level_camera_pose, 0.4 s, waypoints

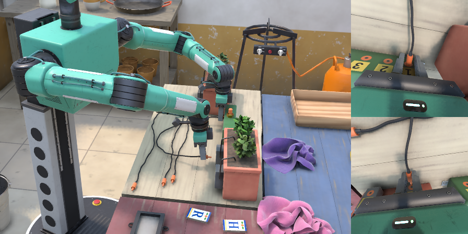R 115 1015 1486, 13 99 -1, 10 -1 99, 13. L 209 1020 1797, 0 100 0, 15 0 99, 26. Base. Camera 1066, 0 50 87, 100 -1 0
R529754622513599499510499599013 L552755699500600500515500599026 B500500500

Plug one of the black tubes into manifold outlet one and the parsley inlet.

R529754622513599499510499599000 L552746699500600500515500599026
